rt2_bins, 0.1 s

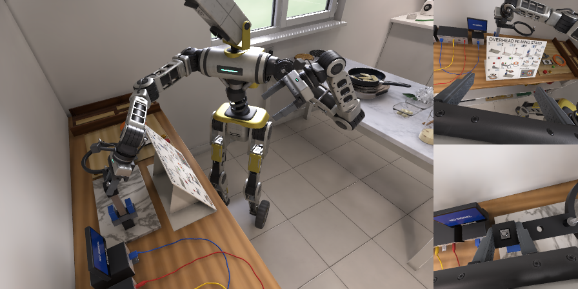R 696 -200 247, 48 -36 -80, -60 -80 0, 36. L 327 237 446, 40 -70 -59, -84 -54 8, 110. Base. Camera 1003 383 849, -68 -36 -64, -42 90 -5

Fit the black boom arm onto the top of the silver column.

0 128 128 129 129 128 128 137 128 128 128 128 128 128 0 128 128 128
